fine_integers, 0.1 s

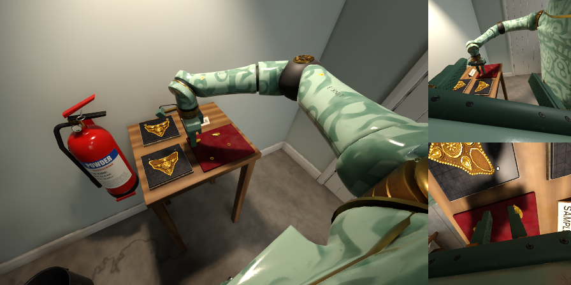R 565 -220 862, 0 1 -100, 98 -21 0, 29. L 358 256 1148, 2 -100 -7, -91 1 -41, 110. Camera 164 -45 1299, 57 -39 -72, -56 -83 0
56470,-21955,86236,-24390,-19714,-75,2882,35795,25636,114771,10358,-15673,14826,11000

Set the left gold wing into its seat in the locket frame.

57360,-26925,86061,-24742,-19308,60,2882,35797,25654,114764,10355,-15677,14823,11000
